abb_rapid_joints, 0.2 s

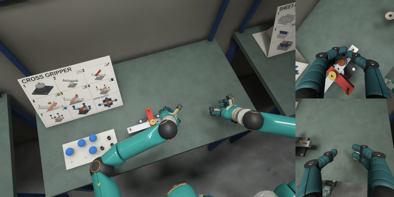R joints 128 97 -123 133 -116 47 -25, 466 -301 171, 62 8 -78, 13 -99 0, 36, tips 0 -27 146, 12 26 146, -12 26 147. L joints 79 24 -51 102 -134 88 -66, 506 -88 145, 50 -32 -81, -77 -58 -25, 4, tips 0 13 145, 12 -2 144, -12 -14 147. Torso joints 476. Base. Camera 198 133 1108, 39 -13 -91, -30 -95 1
T_ROB_R: MoveAbsJ [128.2,97.5,-123.4,133.1,-116.5,46.6,-25.1], vmax, fine, tool0;
T_ROB_R: g_MoveTo 36.4;
T_ROB_R: Set_thumb [0.0,-27.3,145.7];
T_ROB_R: Set_index [11.5,26.3,146.5];
T_ROB_R: Set_middle [-11.5,26.0,146.6];
T_ROB_L: MoveAbsJ [79.0,23.9,-51.1,102.4,-133.5,88.1,-65.9], vmax, fine, tool0;
T_ROB_L: g_MoveTo 4.0;
T_ROB_L: Set_thumb [0.0,13.3,144.8];
T_ROB_L: Set_index [11.5,-2.1,144.3];
T_ROB_L: Set_middle [-11.5,-13.6,147.0];
Set_torso [476.2];
Set_base [0.0,0.0,0.0];

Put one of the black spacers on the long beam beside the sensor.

T_ROB_R: MoveAbsJ [128.3,97.5,-123.4,133.2,-116.5,46.7,-25.1], vmax, fine, tool0;
T_ROB_R: g_MoveTo 36.6;
T_ROB_R: Set_index [11.5,26.0,146.4];
T_ROB_R: Set_middle [-11.5,25.9,146.7];
T_ROB_L: MoveAbsJ [79.8,21.2,-52.7,98.6,-134.1,84.4,-68.5], vmax, fine, tool0;
T_ROB_L: g_MoveTo 0.0;
T_ROB_L: Set_thumb [0.0,7.4,142.7];
T_ROB_L: Set_index [11.5,-2.7,143.9];
T_ROB_L: Set_middle [-11.5,-3.7,143.2];
Set_base [0.1,-0.1,0.0];
